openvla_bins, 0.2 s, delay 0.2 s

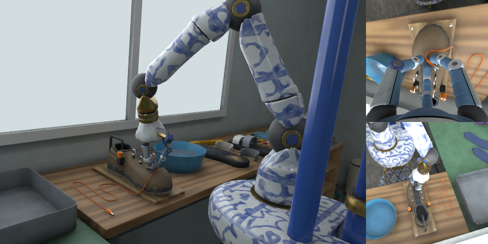R -88 128 974, 8 91 41, -98 15 -15, 15, tips 0 -16 146, 14 8 147, -13 8 147. Base. Camera 431, 9 -97 -20

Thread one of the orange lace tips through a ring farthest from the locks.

128 128 128 128 128 128 8 128 130 128 126 127 128 130 127 128 128 128 128
